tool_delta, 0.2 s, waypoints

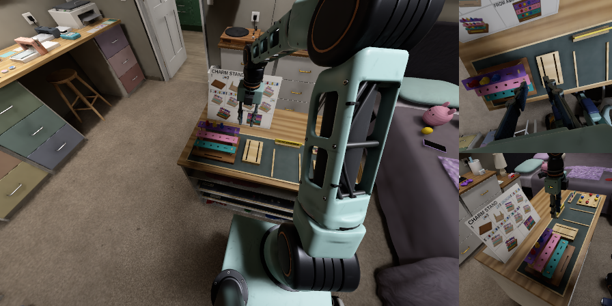R 79 510 527, -1 100 0, 97 1 -23, 40. Base. Camera 730, 0 83 56, 100 0 0

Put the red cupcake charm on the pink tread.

R490554507499500500500 B500500500
